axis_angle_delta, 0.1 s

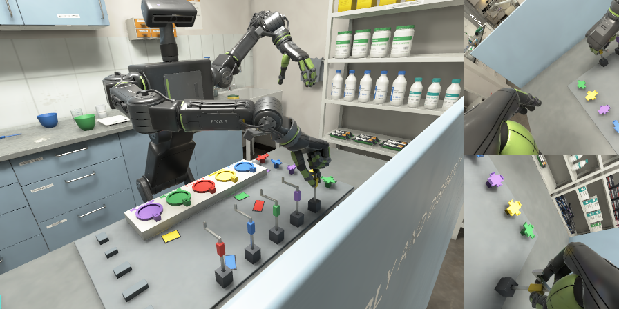R 664 14 99, 43 0 -90, -1 100 0, 1, tips 15 34 124, 16 55 125, 7 44 64, -9 41 57, -21 41 52. L 414 259 300, 0 0 -100, -100 0 0, 96, tips 15 12 123, 21 -106 124, 4 -106 125, -13 -107 122, -28 -104 102. Base. Camera 961 -511 423, -70 59 -39, 66 75 -6

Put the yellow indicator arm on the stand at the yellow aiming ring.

right position: 0.1 0.0 1.9; gripper: 0.0; thumb: 0.1 1.3 -0.4; index: 0.2 -1.3 -0.5; middle: 0.0 0.1 -0.1; ring: -0.1 0.1 -0.1; little: 0.0 0.0 0.0
left position: 0.0 0.0 0.0; rotation: 0.40 -0.92 -0.05 0.1
base: 0.0 0.0 0.0
